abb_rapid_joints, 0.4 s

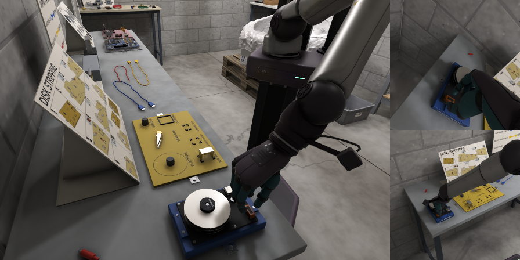R joints -45 60 -41 88 4 23 63, 640 90 58, 0 0 -100, 77 -64 0, 8, tips 15 30 125, 15 64 126, 6 43 74, -10 40 66, -21 39 59. Torso joints 757. Base. Camera 966 131 451, -73 -39 -56, -48 88 2
MoveAbsJ [-44.7,60.3,-41.5,87.6,4.2,22.6,62.8], vmax, fine, tool0;
g_MoveTo 8.2;
Set_thumb [15.1,30.3,124.7];
Set_index [15.2,63.6,125.6];
Set_middle [6.1,43.4,74.4];
Set_ring [-9.7,40.4,66.3];
Set_little [-20.9,38.8,59.2];
Set_torso [757.3];
Set_base [0.0,0.0,0.0];

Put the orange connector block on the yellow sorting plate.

MoveAbsJ [-44.6,61.8,-41.2,87.3,4.6,21.6,63.4], vmax, fine, tool0;
g_MoveTo 8.5;
Set_thumb [15.2,30.0,124.8];
Set_index [15.8,63.7,125.9];
Set_middle [5.7,43.8,73.8];
Set_ring [-9.7,40.4,66.5];
Set_little [-20.6,38.8,59.2];
Set_base [-0.1,0.0,0.0];
